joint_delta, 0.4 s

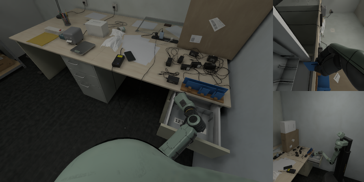R joints 69 6 108 53 -64 -106, 436 -482 187, 44 -70 -57, 90 38 23, 0, tips 19 47 149, 31 64 150, 8 66 149, -14 52 68. Torso joints 462. Base. Head -18 52. Camera 102 -23 858, 59 -19 -79, -31 -95 0

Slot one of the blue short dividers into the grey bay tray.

R523593407507317440500t502520492i498489496m499492496r500500500 B500500500
